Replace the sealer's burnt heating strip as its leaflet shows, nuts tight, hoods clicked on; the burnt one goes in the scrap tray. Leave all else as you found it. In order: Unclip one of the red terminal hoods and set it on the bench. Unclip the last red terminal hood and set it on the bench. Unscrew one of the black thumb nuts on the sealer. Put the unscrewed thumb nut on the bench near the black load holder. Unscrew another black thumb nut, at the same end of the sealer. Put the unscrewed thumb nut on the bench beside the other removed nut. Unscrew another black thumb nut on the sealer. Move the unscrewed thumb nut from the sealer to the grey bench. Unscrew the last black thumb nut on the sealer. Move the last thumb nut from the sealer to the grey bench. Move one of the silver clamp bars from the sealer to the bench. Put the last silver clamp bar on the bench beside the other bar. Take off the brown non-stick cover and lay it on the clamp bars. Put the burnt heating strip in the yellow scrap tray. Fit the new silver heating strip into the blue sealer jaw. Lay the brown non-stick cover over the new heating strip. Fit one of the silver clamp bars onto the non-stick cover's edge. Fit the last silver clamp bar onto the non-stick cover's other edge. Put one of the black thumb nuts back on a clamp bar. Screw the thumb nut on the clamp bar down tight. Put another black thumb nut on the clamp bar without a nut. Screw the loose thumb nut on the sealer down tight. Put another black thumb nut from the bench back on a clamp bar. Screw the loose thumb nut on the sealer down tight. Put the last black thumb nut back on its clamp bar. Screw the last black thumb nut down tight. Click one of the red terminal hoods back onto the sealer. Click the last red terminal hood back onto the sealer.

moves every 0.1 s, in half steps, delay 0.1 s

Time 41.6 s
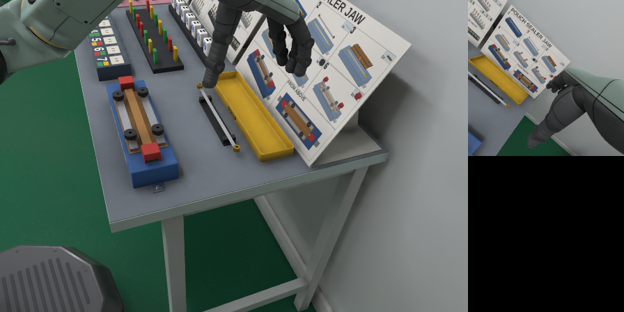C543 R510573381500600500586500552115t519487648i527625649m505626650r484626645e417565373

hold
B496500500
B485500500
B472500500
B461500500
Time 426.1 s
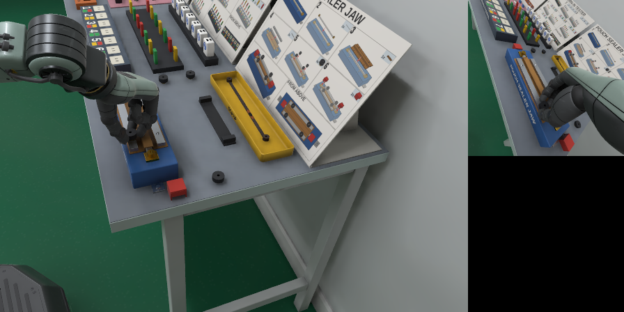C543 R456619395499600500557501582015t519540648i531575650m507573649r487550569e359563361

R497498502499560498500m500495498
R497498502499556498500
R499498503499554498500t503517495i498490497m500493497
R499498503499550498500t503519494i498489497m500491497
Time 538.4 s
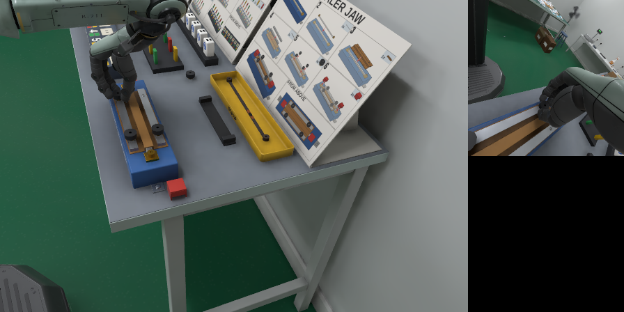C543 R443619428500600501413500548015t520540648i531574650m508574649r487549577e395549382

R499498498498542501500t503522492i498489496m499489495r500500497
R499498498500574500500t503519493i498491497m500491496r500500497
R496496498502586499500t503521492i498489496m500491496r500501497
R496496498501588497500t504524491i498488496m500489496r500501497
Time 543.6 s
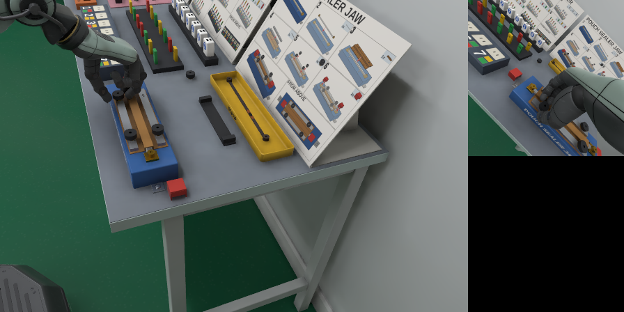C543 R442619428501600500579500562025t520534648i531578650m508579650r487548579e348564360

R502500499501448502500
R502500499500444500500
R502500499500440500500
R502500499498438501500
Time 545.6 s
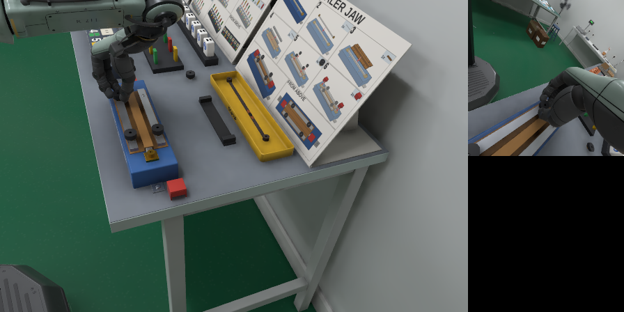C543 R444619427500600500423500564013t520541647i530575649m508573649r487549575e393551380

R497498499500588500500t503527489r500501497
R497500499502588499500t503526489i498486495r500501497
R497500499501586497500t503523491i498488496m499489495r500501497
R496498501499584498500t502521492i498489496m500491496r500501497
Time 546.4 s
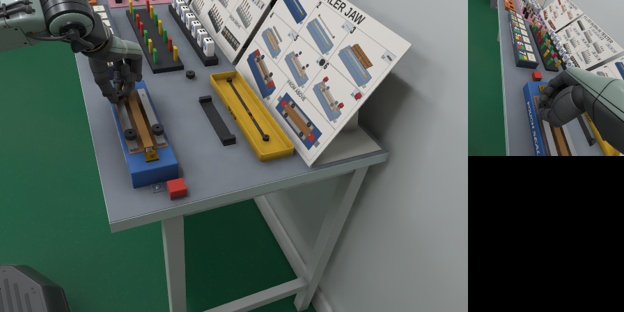C543 R443619427499600500538500592014t520541648i531575649m508573649r487551568e359563365

R499498503499558498500i498492497m500493497
R499498503501554497500t501516494m500494497
R499498503501550497500
R501498502499550498500t502520493i499490497m500492496
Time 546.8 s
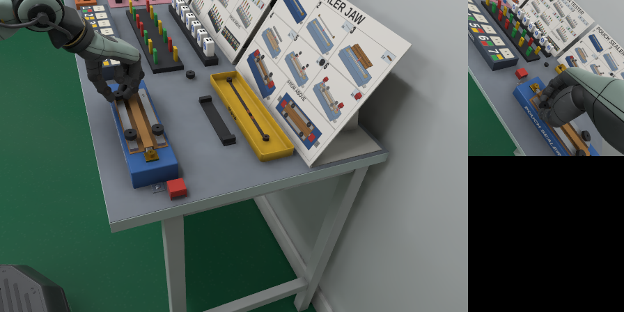C543 R442619427499600500574500567014t519540647i530575649m508573649r487552568e349564361

R501498502499550498500t503524491i498488496m500490495
R501498502499548498500t503526490i498487496m500489495
R501498502499548498500t503528489i498486495m499487495
R501498502500552500500
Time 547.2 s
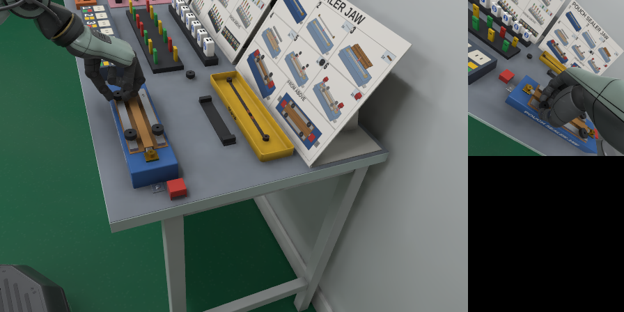C543 R442619427500600500594500535013t519541647i531574649m508573648r487552568e347564360

R502498503500554500500t503526490i498486496m499488495
R502498503499558498500t503524491i497488496m500489495
R502498503497560499500t503521492i498491497m500492496
R502498503498566501500t502518494i498492497m500493497
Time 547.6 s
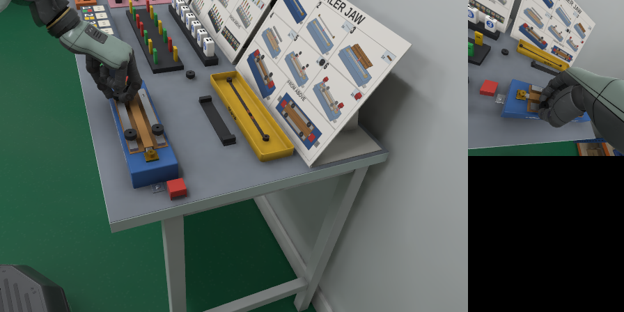C543 R442619428501600501600499492013t519541648i531573649m507572649r487552568e350564363

R504498502498572501500t502516495i499493498m500494498
R504498502498578501500t502515496
R504498502498582501500t502514496i498494498m500495498
R504500502498580501500
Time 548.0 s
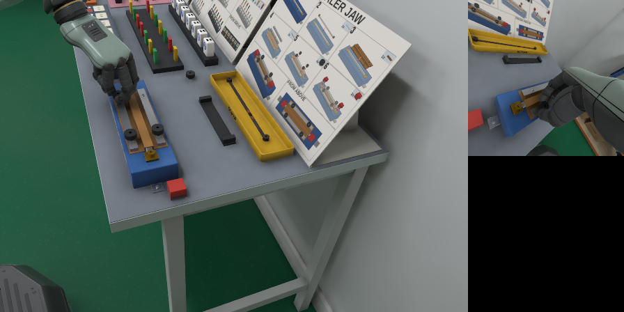C543 R442619428501600501579500439014t518540648i531573649m507573649r487552568e359562375

R503500501499576503500t503511497i499496499m500496499
R503498501499554503500t501505499i500498500m500498500
R503498501497524502500t501500500i501500500m501500500
R503498501498508501500t500499500m500500499
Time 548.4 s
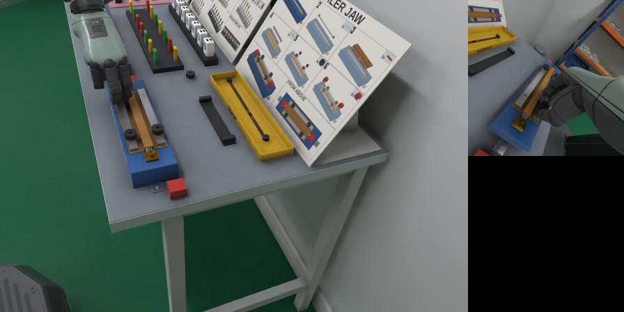C543 R443619428501600501543500409015t517539648i531574650m507574650r487552568e370558388

Ri500501500m500501500
R500500500t501499500i500501500
Rt501498500i500503500m500502500
Rt501497500i500503500m500503500
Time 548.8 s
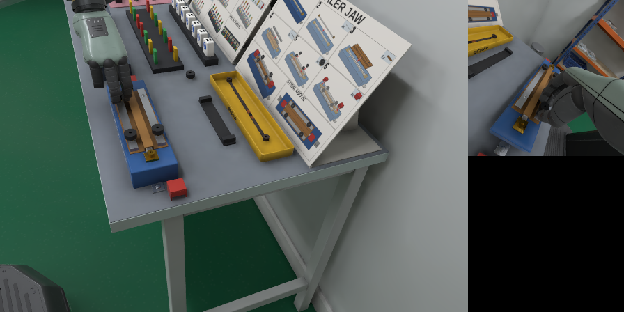C543 R443619428501600500541500409019t517537648i531575650m507575650r487552568e371557389

Rm500503499
R500500500499476503500i500501500r500500501
R499500498499442503500t501499500m500501500r500498505
R496500498500422500500r500499506
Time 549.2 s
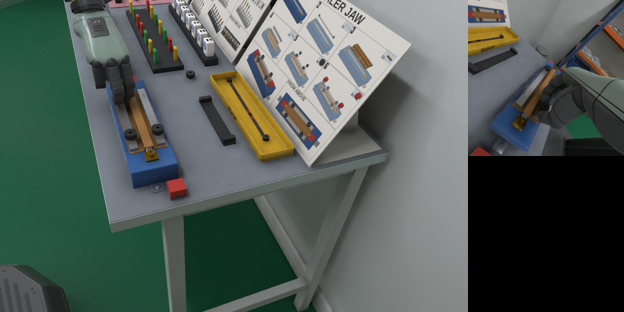C543 R443619429499600500553500415024t518535648i531578650m507578649r487552568e369558387

R496500498502416499500i499501500r500499506
R499500498502418499500m501500500r500499506
R499500498501422497500r500498505
R499502498501426497500r500498504
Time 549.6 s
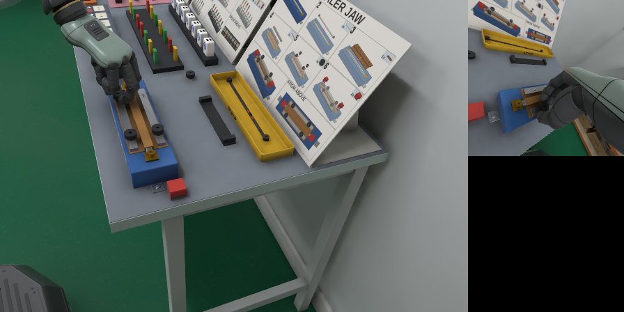C543 R443619428499600499593501462025t519534648i530578650m508578649r487550576e358563373

R499500498502430499500
R499498498502436499500
R499500498502442499500r500500501
R501500497502446499500
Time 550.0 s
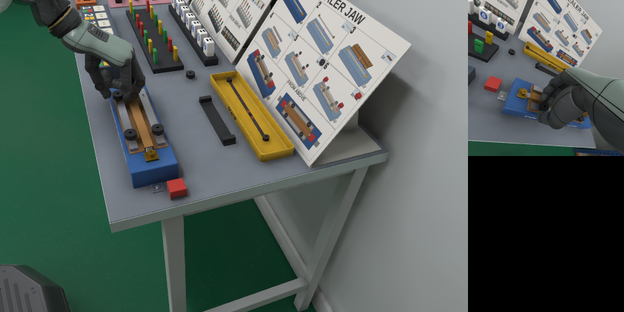C543 R442619428500600499599500513025t519534648i530579650m508578649r487548579e350564363

R502500499503448501500
R500500500503450501500
R502500499502452499500
R501500497502452499500
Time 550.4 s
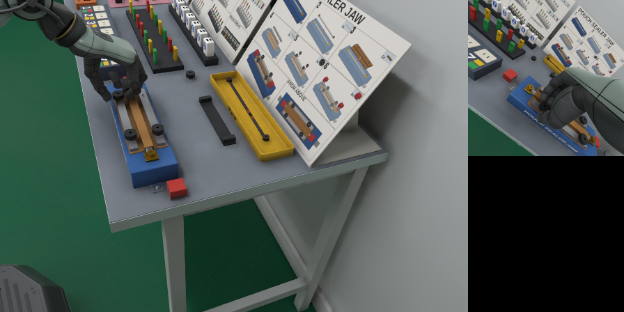C543 R442619428500600500586500551025t519534648i530579650m508578649r487548580e347564360

R502500499500450500500
R502500499500448500500
R502500499501446502500
R502500499501444502500
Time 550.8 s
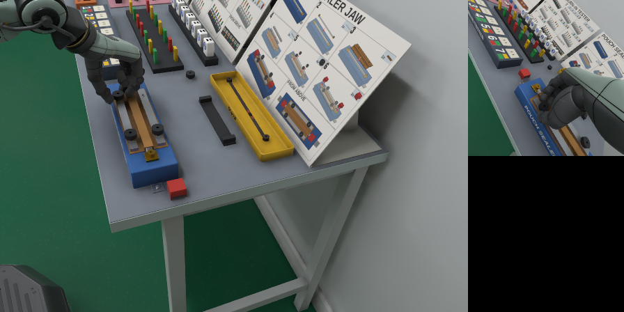C543 R443619427501600500559500580025t519534648i530579650m508578649r487548580e350564362

R502500499498440501500
R502500499498434501500
R502500499499428503500
R502500499499422503500
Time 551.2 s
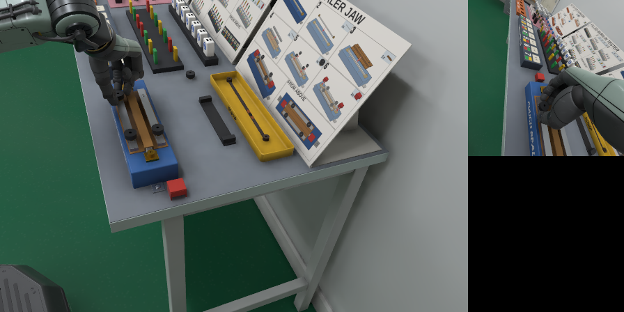C543 R443619427501600500515500599025t519534648i530579650m508578649r487548580e361563365

R503500501498418501500
R503500501498414501500
R500500500499412503500
R500500500498412501500t501502500i500498500m500497500
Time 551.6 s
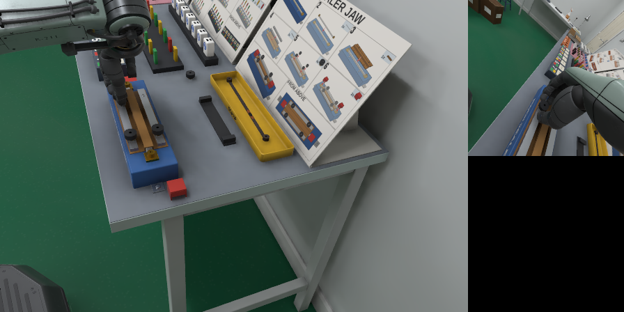C543 R443619427501600501452500588025t519534648i530579650m508578649r487548580e379558372

R501498502497412502500t501504500i500496500m500496500
R501498502497432502500m500496500
R500498500498468501500t500503500i500496500m500501500
Rt500506499i500497499m499497499r500500499
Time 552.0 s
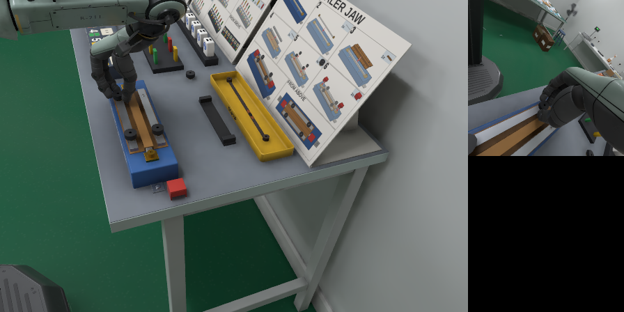C543 R444619428500600501413500549019t520538648i531577650m508575650r487548580e395549381

Rt502519494i499491497m499491496r500500497
Rt504531487i498484494m499484493r500500496
Rt505531487
R500498500498506501500i497483494m499485494r500500497
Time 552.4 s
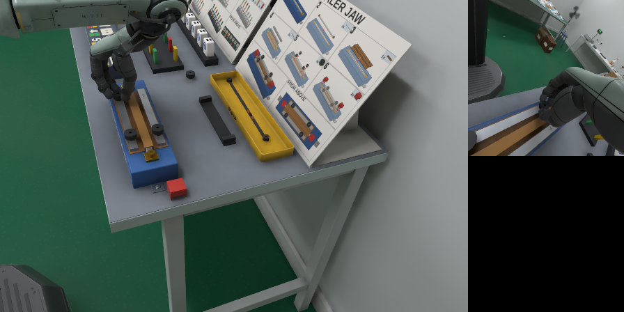C543 R444619428500600501412500548014t519541647i531575650m508573649r487549576e396549382

R499500498498538501500t503523492i497486496m500488496r500500497
R496500498499572498500t502518494i498489497m500491497r500500497
R496500498501586497500i498488496r500500497
R496502498502590499500r500501497
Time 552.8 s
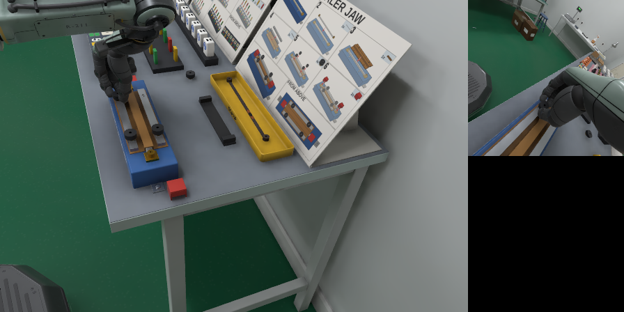C543 R443619427500600499436501577014t520540648i531575650m508573649r487549573e390553377

R496502498500588500500t502518494i498489497m500492497r500501497
R497500499500586500500t502516495i499491497m500493497r500501497
R497500499502582499500t502515495m500494497
R496502501502578499500t502514496m499494498r500501498
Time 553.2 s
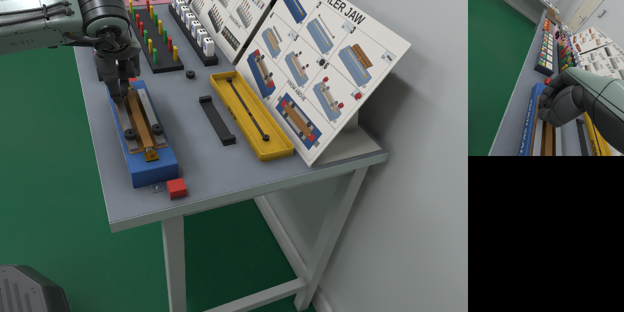C543 R443619427499600499497500600015t519540648i531575650m508573649r487550569e371561369

R496500501501574497500i499492498r500502499
R496500501501568497500t502516495
R498500501499562498500i498491497m500493497
R498500501499558498500t502515495m500494497
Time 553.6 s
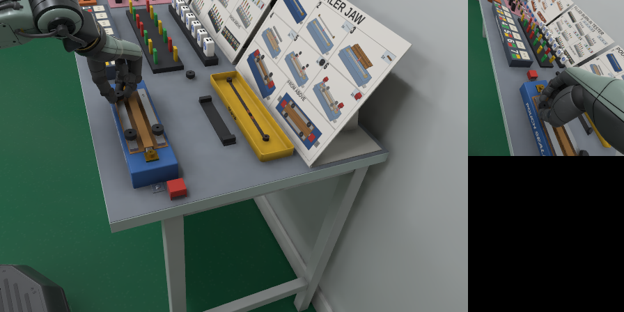C543 R443619427499600500550500587015t519540648i531575650m507573649r487552568e355564364

R498500501501554497500t502514496i498492498
R498500501502552499500
R499500503500550500500t503516494i499491497
R499500503499548498500
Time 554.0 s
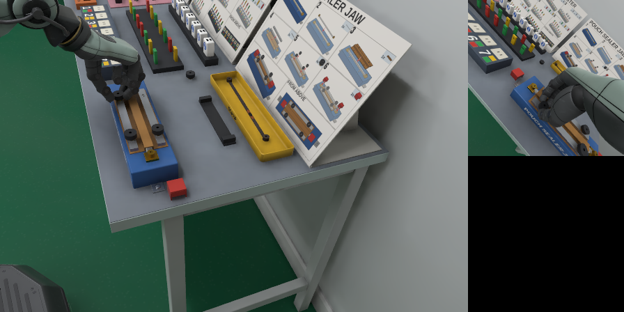C543 R442619427499600501581500559015t519540648i530575650m508573649r487552568e348564361

R499500503499550498500
R499500503500550500500t503519494i498490497m500492497
R499500503500552500500t503524492i498487496m500490496
R499500503499554498500t504526490i498486495m500489495
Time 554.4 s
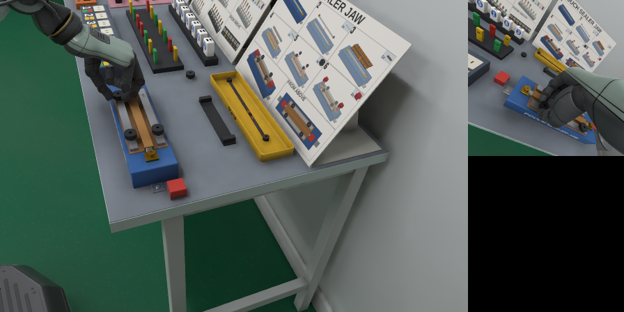C543 R442619427500600501597500524015t520540648i531575650m508573649r487552568e347564361

R501500504497558499500
R501500504498560501500t503524492i497487496m499490496
R502500503500566500500
R502500503498574501500t503522492i498488496
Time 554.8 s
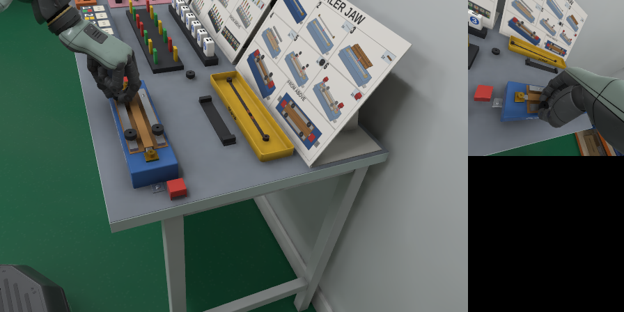C543 R442619428500600501598500478014t519540648i531574650m508572649r487552568e352564366

R502500503498578501500t503520493i499489496m500493497
R502500503498582501500t503517495i499490497m500494498
R502500503498580501500t502516495i498491497
R505500504498574501500t502513496i498493498m500496498
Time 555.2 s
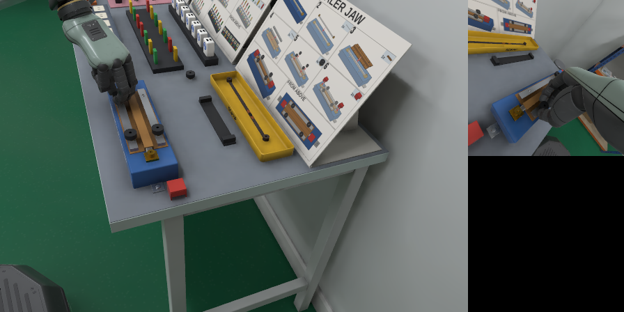C543 R442619428501600501568500426014t519540648i531574650m507572649r487552568e362561379

R504498502499552503500t501505499i500497499m500498499
R503498501499524503500t501500500i501500500m500500499
Rt501500500i501501500
R501500502t501500500i500501500m500501500
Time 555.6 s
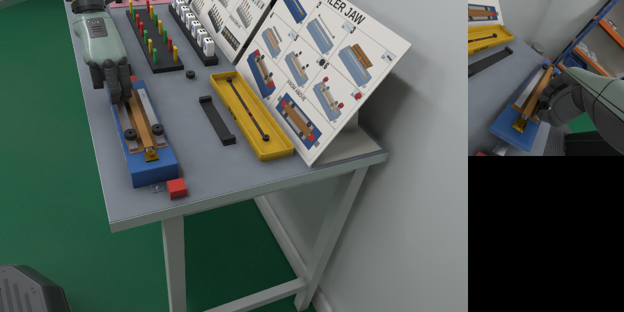C543 R443619428500600500541500409017t518538648i532575650m507574649r487552568e370557388

Rt501500500i500501500
Rt501498500i500503500m500502500
R501500502500496500500m500502500
R500500500500466500500
R499500498500434500500i499500500m500501500
